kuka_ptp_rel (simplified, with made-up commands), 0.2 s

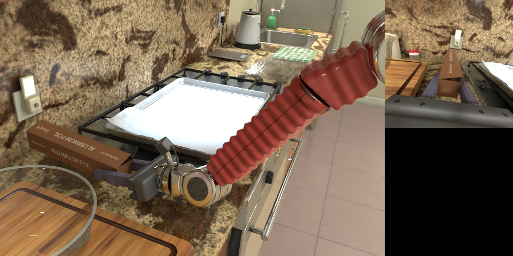R joints -47 31 113 26 -42 164, 598 505 61, 85 48 -23, 49 -87 0, 49. Camera -106 695 530, 77 -46 -44, -49 -87 5

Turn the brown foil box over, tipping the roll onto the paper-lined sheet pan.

PTP_REL {A1 0.09, A2 -0.97, A3 0.03, A4 0.32, A5 0.86, A6 -0.54}
GRIP(46.4)
